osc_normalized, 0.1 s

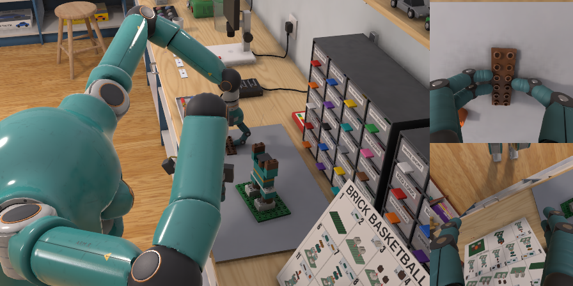R 366 -102 278, 0 1 -100, 9 100 1, 126, tips 0 -75 146, 12 74 147, -12 74 147. L 365 527 10, 0 1 -100, 97 24 0, 26, tips 0 23 129, 12 -20 130, -12 -20 130. Base. Camera 446 -827 955, -8 82 -57, 100 9 -1

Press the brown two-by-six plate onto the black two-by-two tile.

[0.000, 0.000, 0.000, 0.000, 0.000, 0.000, -1.00, 0.000, 0.000, 0.000, 0.000, 0.000, 0.000, 0.000, 0.000, 0.000, -0.001, 0.000, 0.007, 0.000, 0.000, 0.000, 0.82, 0.000, 0.000, 0.000, 0.000, 0.000, 0.000, 0.000, 0.000, 0.000, 0.000, 0.000, 0.000]
